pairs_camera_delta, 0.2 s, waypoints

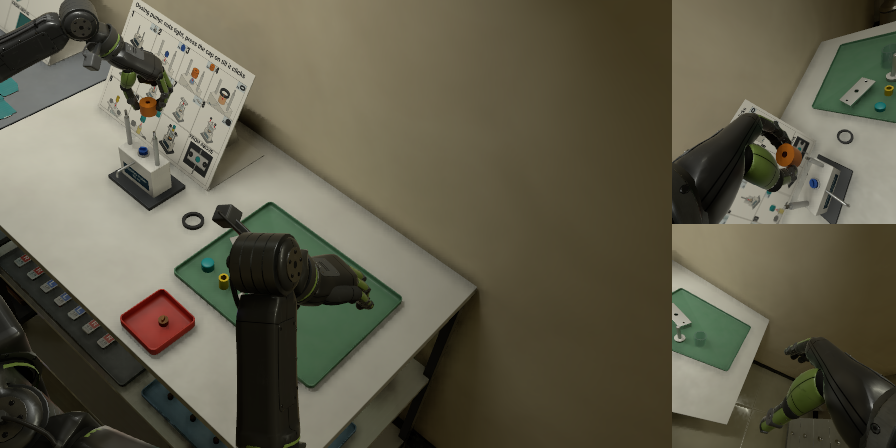R -28 119 961, -11 67 74, 76 -42 50, 96, tips 15 -12 123, 21 106 124, 4 106 125, -13 107 122, -28 104 102. L -392 -251 1466, -10 67 74, -97 10 -22, 28, tips 16 -25 124, 23 -69 125, 7 -68 125, -10 -43 56, -22 -42 50. Base. Camera 2017, 11 -67 -74

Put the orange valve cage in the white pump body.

R: position x=+0 y=+0 z=+0 rotation rx=-0.1 ry=+0.0 rz=+0.0 | L: position x=-27 y=-4 z=+27 rotation rx=+0.0 ry=-0.8 rz=-0.3 grip=-15 thumb thumb_x=+1 thumb_y=-10 thumb_z=-2 index index_x=-1 index_y=+4 index_z=-1 middle middle_x=+0 middle_y=+6 middle_z=-2 ring ring_x=+0 ring_y=+0 ring_z=+0 little little_x=+0 little_y=+0 little_z=+1 | base forward=+0 left=+0 turn_left=+0.0
